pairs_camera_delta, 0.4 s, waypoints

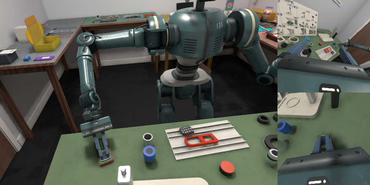R -129 219 631, 33 91 -25, -92 26 -29, 13. L 570 -126 602, -64 61 -47, -77 -52 37, 110. Base. Camera 567, -5 -82 -58

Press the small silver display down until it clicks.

R: position x=+0 y=+13 z=+11 rotation rx=+1.7 ry=-0.3 rz=+0.1 | L: position x=-1 y=+1 z=-1 rotation rx=+0.1 ry=+0.0 rz=-0.1 | base forward=+0 left=+0 turn_left=+0.0
